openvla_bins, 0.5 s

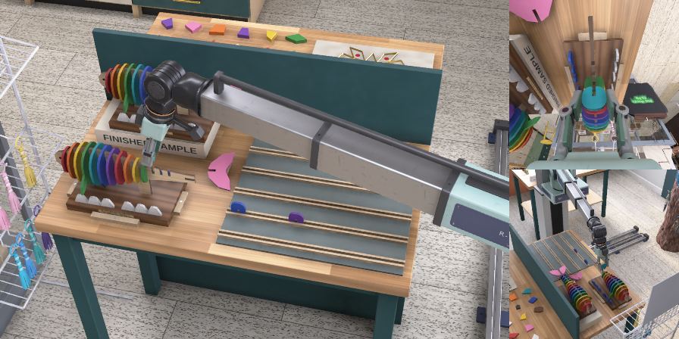R -238 -38 1798, -23 64 73, -25 69 -68, 39. Base. Camera 1384, -4 -71 -70

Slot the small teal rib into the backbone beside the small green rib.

129 132 132 129 126 130 0 128 128 128
